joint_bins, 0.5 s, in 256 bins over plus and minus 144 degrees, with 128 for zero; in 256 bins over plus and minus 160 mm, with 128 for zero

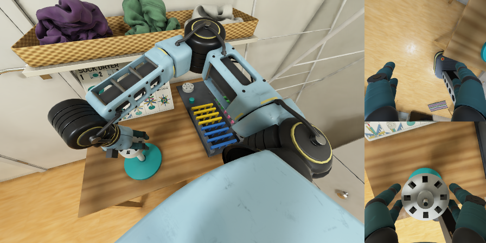R joints 105 16 -97 116 -90 93 44, 367 -16 184, 23 -17 -96, -57 -82 1, 92, tips 19 -54 131, 19 54 131, -19 55 131, -19 -54 131. L joints 22 103 -10 123 -73 93 -60, 354 379 236, 0 0 -100, 0 -100 0, 112, tips 19 66 131, 19 -66 131, -19 -66 131, -19 66 131. Torso joints 631. Base. Head -38 54. Camera 110 -43 571, 46 -36 -81, -62 -79 0

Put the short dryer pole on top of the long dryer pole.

130 129 131 128 132 131 127 211 128 128 128 128 127 128 128 127 128 128 129 128 128 128 128 128 128 128 128 255 128 128 128 128 128 128 128 128 128 128 128 128 128 128 128 128 128 128
